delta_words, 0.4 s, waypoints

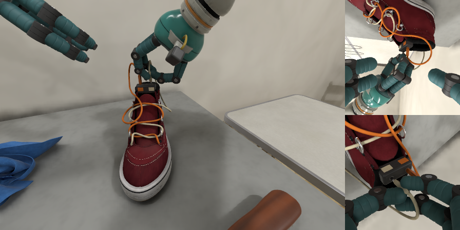R -54 98 341, -60 72 36, -79 -59 -13, 0, tips 0 -4 126, 12 6 132, -12 -2 126. L -145 31 273, 64 67 37, -51 1 86, 60, tips 0 39 138, 12 -37 138, -12 -38 138. Base. Head -12 30. Camera 1059, 0 50 86, 100 0 0

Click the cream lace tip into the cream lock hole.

R right 1 down 5 tipaway 0t500512491i500484489m500494496 L right 0 open 1t500501500i500500500m500500500 B500500500
